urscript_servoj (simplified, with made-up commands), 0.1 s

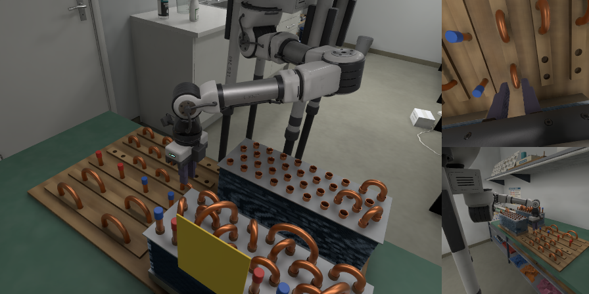R joints -65 96 98 116 88 80 39, 677 61 79, 0 0 -100, -100 -2 0, 22. Torso joints 672. Base. Camera 1113 415 596, -69 -41 -59, -55 83 7
servoj([-1.1353, 1.6739, 1.7148, 2.0198, 1.5402, 1.3995, 0.6789])
rq_move(205)
set_torso([0.672])
set_base([0.000, 0.000, 0.0000])

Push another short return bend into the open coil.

servoj([-1.1327, 1.6536, 1.7473, 2.0163, 1.5721, 1.3787, 0.6854])
set_base([0.000, 0.000, 0.0001])
